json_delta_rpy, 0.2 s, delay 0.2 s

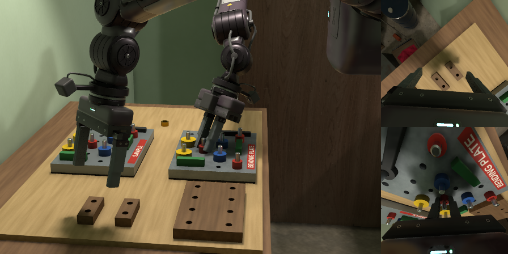R 403 17 54, 32 32 -89, -71 70 0, 20. L 567 331 120, 16 17 -97, 70 -71 0, 110. Base. Camera 297 1242 523, 11 -94 -33, -99 -11 0

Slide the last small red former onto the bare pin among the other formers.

{"right": {"grip": 0.29}}
